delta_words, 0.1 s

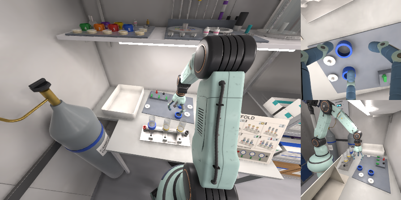R 200 586 511, -1 100 0, -50 0 87, 73, tips 0 -44 147, 39 22 147, -38 23 146. Base. Camera 724, 0 69 72, 100 0 0

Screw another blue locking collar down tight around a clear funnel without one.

R right 27 down 39 away 18 tipaway 1 ccw 13 open 1t500500500i500500500m501501500 B500500500
